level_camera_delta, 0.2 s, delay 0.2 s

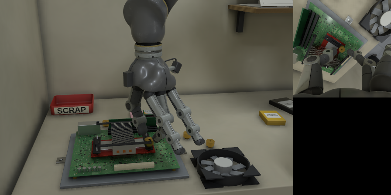R 6 315 648, 1 100 -2, 64 -2 -77, 29, tips 0 -27 176, 30 124 157, 0 25 178, -30 125 157. Base. Camera 398, 0 34 94, 100 0 0

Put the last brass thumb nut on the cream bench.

R500516500500506500501t500501500i500499501m500500500r500500500 B500500500
